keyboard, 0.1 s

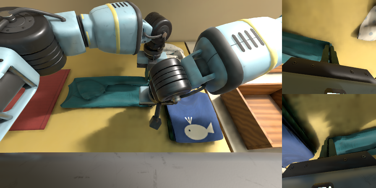R 42 376 192, -8 97 24, -100 -8 -4, 4. L 33 377 325, -8 99 -9, 100 8 3, 4. Base. Head 0 58. Camera 394, 0 85 53, 100 0 0

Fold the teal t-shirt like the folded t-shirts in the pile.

R> z2
